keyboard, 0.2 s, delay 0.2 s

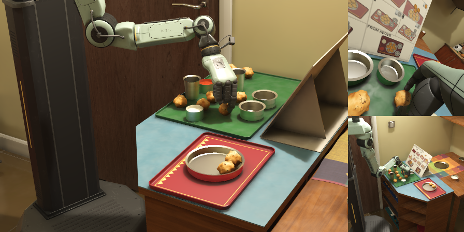R 142 819 1740, 0 100 0, 36 0 -93, 24, tips 20 26 149, 20 86 150, 8 53 89, -13 48 79. Camera 861, -2 44 90, 100 3 0

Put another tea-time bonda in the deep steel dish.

> x17 thumb 0 4 0 index 1 -3 -1 middle 0 0 -4 ring 0 0 -4
